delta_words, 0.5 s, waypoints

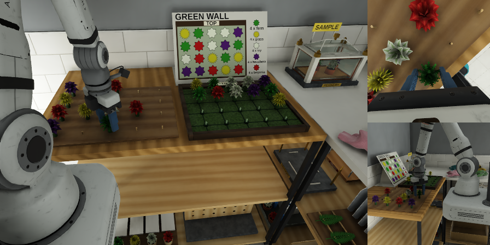R -231 454 564, 0 100 0, 79 0 -62, 52. Base. Camera 499, 1 62 78, 100 -2 0

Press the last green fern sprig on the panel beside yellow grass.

R right 32 up 77 away 7 tipaway 0 close 12
